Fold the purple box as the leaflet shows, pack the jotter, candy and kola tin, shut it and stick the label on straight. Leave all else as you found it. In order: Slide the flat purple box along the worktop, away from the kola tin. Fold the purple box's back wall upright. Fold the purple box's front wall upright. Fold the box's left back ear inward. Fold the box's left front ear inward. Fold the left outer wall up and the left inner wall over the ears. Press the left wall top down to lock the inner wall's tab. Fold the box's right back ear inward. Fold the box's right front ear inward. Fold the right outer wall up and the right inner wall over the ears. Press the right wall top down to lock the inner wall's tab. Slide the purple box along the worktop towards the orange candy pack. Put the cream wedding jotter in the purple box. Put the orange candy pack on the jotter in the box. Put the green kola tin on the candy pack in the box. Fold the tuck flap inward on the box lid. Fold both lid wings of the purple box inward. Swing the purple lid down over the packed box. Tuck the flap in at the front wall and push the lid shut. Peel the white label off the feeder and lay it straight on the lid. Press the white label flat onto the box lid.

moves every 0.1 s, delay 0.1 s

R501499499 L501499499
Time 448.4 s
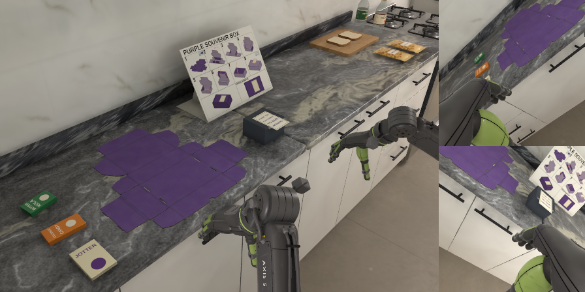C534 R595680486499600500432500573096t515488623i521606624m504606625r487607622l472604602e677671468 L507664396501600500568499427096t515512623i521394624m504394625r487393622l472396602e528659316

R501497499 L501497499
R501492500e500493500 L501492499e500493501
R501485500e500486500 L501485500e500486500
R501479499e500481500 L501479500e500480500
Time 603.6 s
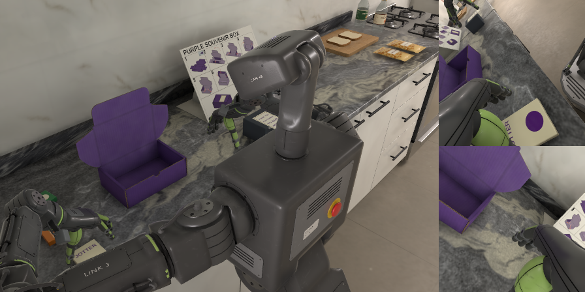C534 R503676519500600500431500573096t515488623i521606624m504606625r488607622l472604602e582666526 L420695422500600500432500427096t515512623i521395624m504394625r488393622l473399604e425638336

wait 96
L501509501t500494501i500505501m500505500r500505500l499501501
L501519503
L501522504m500505500r500505500
L500519503500499500500t500494501m500501500
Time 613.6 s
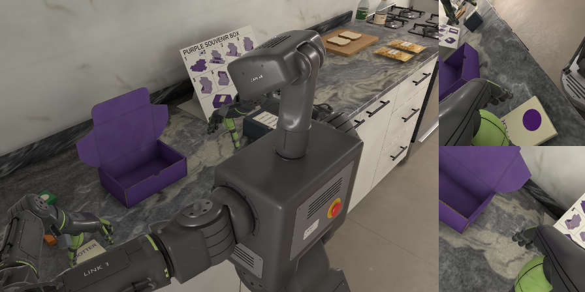C534 R503676519500600500431499572096t515488623i521606624m504606625r488607622l472604602e582666526 L420700423500600500432500427091t515507624i521403627m504398625r488398622l472400605e424639337

L500514502t500500501i500494498m500502500
L501510501t500501500m500501500
L501508500
L501508499
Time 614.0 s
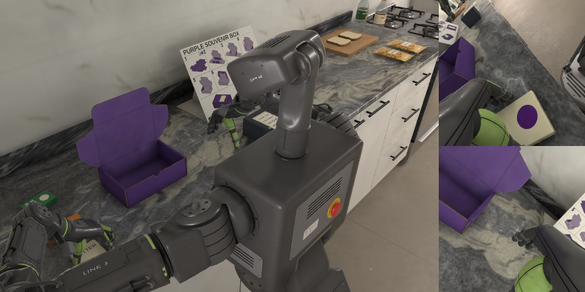C534 R503676519500600500431499572096t515488623i521606624m504606625r488607622l472604602e582666526 L420706424500600500432500426090t515507625i521402627m504400625r488399622l472400605e423641339

L501505499
Li500498499
Lt500495501i500497499m500502501
Lt500489502i500499500m500503501
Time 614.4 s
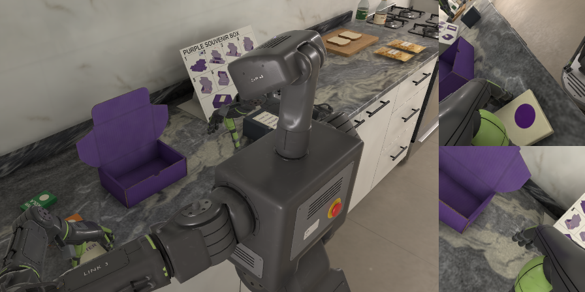C534 R503676519500600500431499572096t515488623i521606624m504606625r488607622l472604602e582666526 L420707424501600501432501426090t515506624i521403627m504400625r488399622l472400605e423642339

Lt500489502i501500500
L501502499t500492502i500499500
Lt500495501
Lt500497500i500499499m500502500
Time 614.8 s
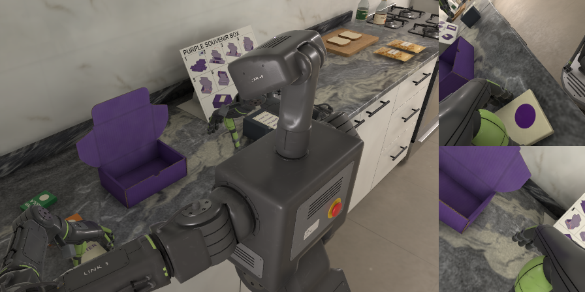C534 R503676519500600500431499572096t515488623i521606624m504606625r488607622l472604602e582666526 L420707424500600501432501426085t515501626i521402627m504400625r488399622l472400605e423642339

Lt500495500i500499500m500503500
Li500501500
Lt500497501i500500501m500502501
Lt500499501i500499500
Lt500501500m500501501
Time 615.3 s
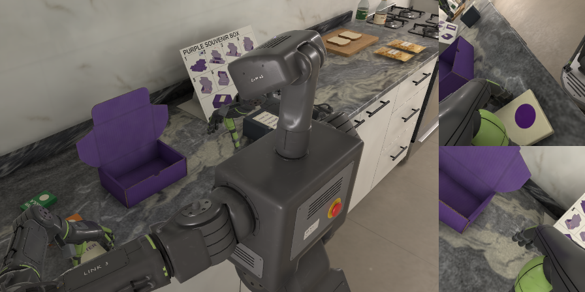C534 R503676520500600500431499572096t515488623i521606624m504606625r488607622l472604602e582666526 L420707424500600501432501426085t515501625i521401626m504400625r488399622l472400605e423642339

L501502499t500495500i500501500m500505500r500506500l501505502
L501501499t500489500i500504501m500506500
L501500499t500484501i500507502m500507501
Lt501484501m500506501r500502500
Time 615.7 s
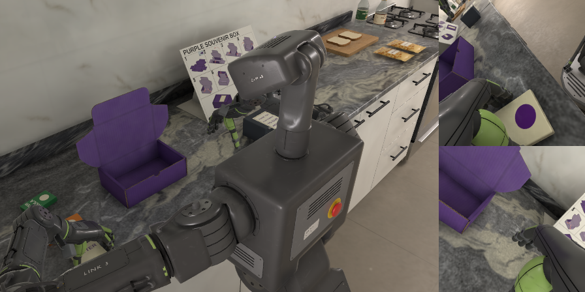C534 R503676519500600500431499572096t515488623i521606624m504606625r488607622l472604602e582666526 L420707424500600501432501426083t515500625i521402626m504403625r488404622l472404606e423642339

Li500506500m500504500r500502500l500501501
hold
hold
Lt500489500i500502500
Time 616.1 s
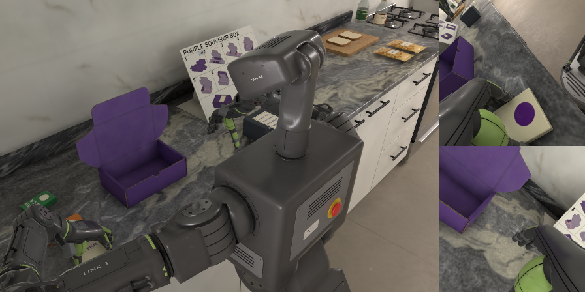C534 R503676519500600500431499572096t515488623i521606624m504606625r488607622l472604602e582666526 L420707424500600500432500426072t515494626i521407628m504407625r488407622l473405607e423642339

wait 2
L501498499
L501491499
L501483500
L501476503
L502472507
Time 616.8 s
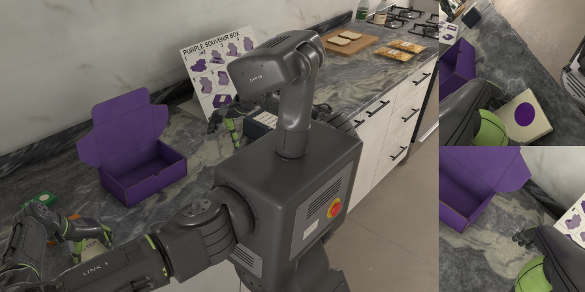C534 R503676519500600500431500572096t515488623i521606624m504606625r488607622l472604602e582666526 L420704424500600500432500426072t515494626i521407628m504407625r488407622l473406607e424641339

L502469511
L501473511
L501485506
hold
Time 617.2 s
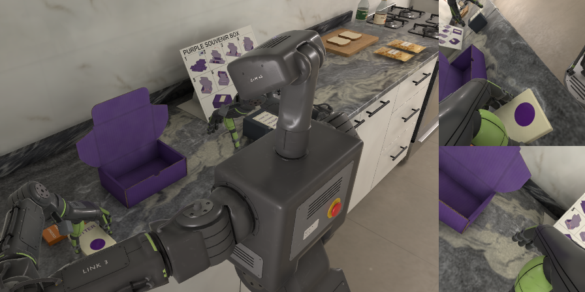C534 R503676519500600500431499572096t515488623i521606624m504606625r488607622l472604602e582666526 L420692428500600500432500427072t515494626i521407628m504407625r488407622l473406607e422639341

hold
hold
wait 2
L501500500
hold
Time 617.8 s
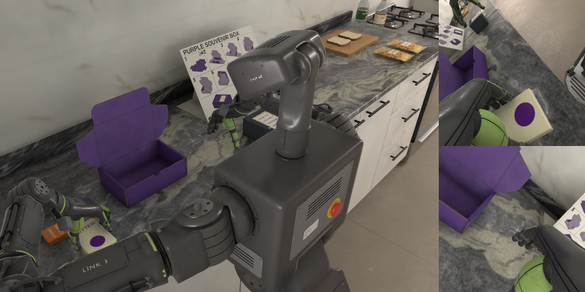C534 R503676519500600500431499572096t515488623i521606624m504606625r488607622l472604602e582666526 L420692428500600500432500426072t515494626i521407628m504407625r488407622l473406607e422639341

L501499500
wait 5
Lt502489500
hold
hold
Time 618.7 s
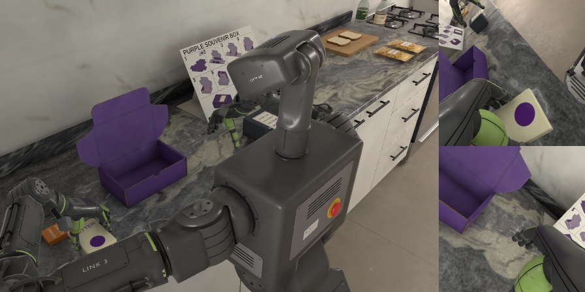C534 R503676519500600500431499572096t515488623i521606624m504606625r488607622l472604602e582666526 L420692428500600500432500426072t515494626i521407628m504407625r488407622l473406607e422639341

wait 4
Lt500489499m500503500r500501500
hold
hold
Lt500487500i500504499m500504500r500502500l500502501
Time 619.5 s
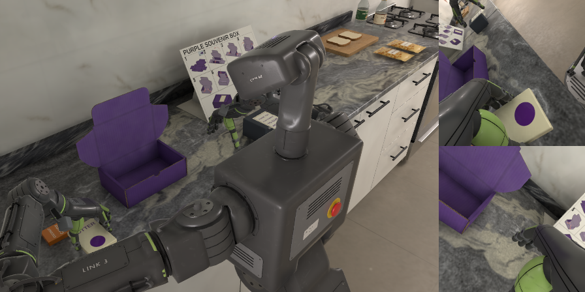C534 R503676519500600500431499572096t515488623i521606624m504606625r488607622l472604602e582666526 L420692428500600500432500426072t516494625i521407628m504408625r488407622l473406607e422639341

hold
Li500505499m500505500l500502501
Lt499487499i500505500m500507500r500503500l500502501
Lt499487499i500506500
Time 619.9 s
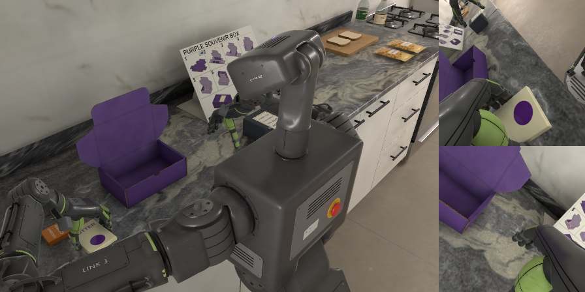C534 R503676519500600500431499572096t515488623i521606624m504606625r488607622l472604602e582666526 L420692428500600500432500426071t516493625i521407626m504407625r488407622l473408608e422639341

Lt499486499
Lt499485499i500506500m500508500l500502501
hold
hold
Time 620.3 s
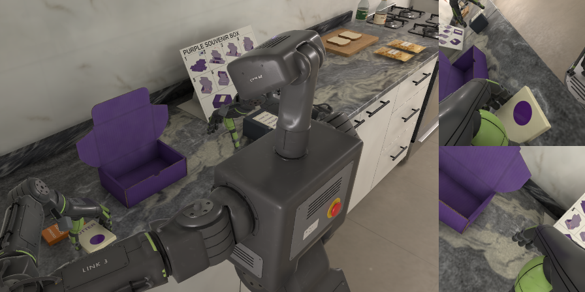C534 R503676519500600500431499572096t515488623i521606624m504606625r488607622l472604602e582666526 L420692428500600500432500426070t515493625i521408626m504408625r488408621l473410609e422639341

hold
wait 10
Lt498485499i500507500
hold
hold
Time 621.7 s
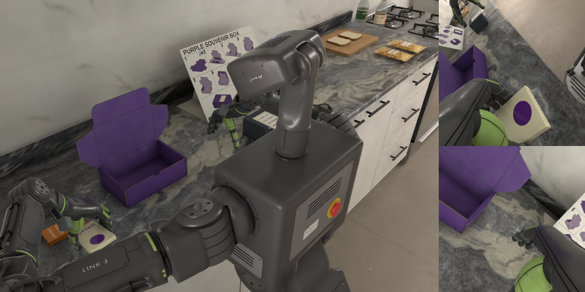C534 R503676519500600500431499572096t515488623i521606624m504606625r488607622l472604602e582666526 L420692428500600500432500426070t515493625i521408626m504408625r488408621l472411609e422639341

hold
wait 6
Lt501484499i500506501
hold
hold
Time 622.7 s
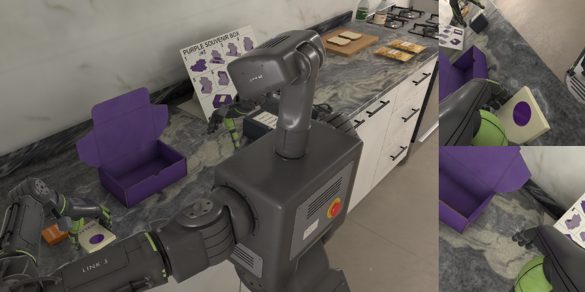C534 R503676519500600500431499572096t515488623i521606624m504606625r488607622l472604602e582666526 L420692428500600500432500426070t514494625i521408626m504408625r488408621l472411609e422639341

hold
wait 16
Lt499484500i500507501m500508499
hold
L500496506
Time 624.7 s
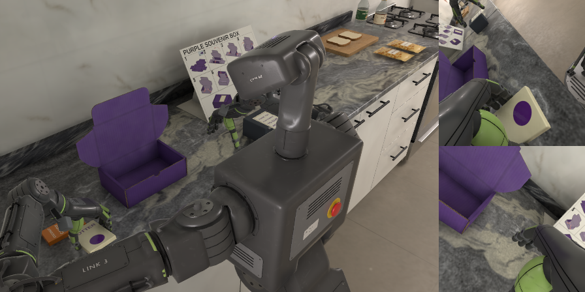C534 R503676519500600500431499572096t515488623i521606624m504606625r488607622l472604602e582666526 L420692428500600500432500426070t515494625i521408626m504408625r488408621l472411609e422639341

L500489524501501502500e490498522
L499482540502501503500e486496533
L499479548502501503500
L501480549502501502500
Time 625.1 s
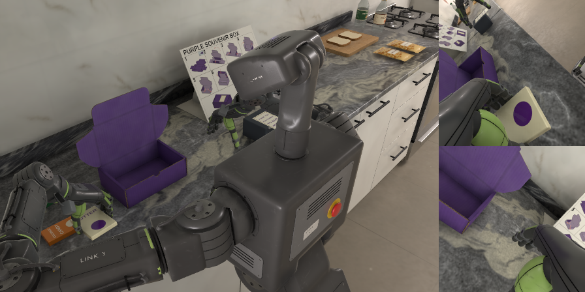C534 R503676519500600501431499572096t515488623i521606624m504606625r488607622l472604602e582666526 L419687440498600502431500427070t515494625i521408626m504408625r488408621l472411609e419638349

L505484548503501502500
L509489546503501503500
L515494546503501503500
L520498546503501503500e498500540
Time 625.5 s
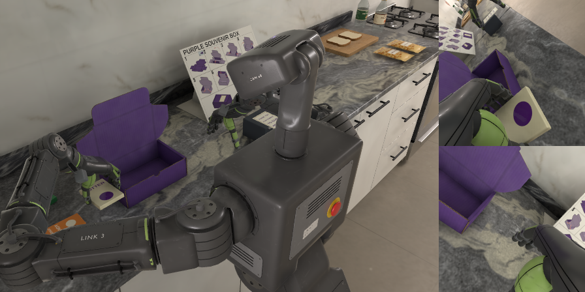C534 R503676520500600500431499572096t515488623i521606624m504606625r488607622l472604602e582666526 L421682461495600505430500428070t515494625i521408626m504408625r488408621l472411609e414638367

L522501547503501502500e500498542
L522502547503501502500
L522502546503501503500
L522501545503501503500
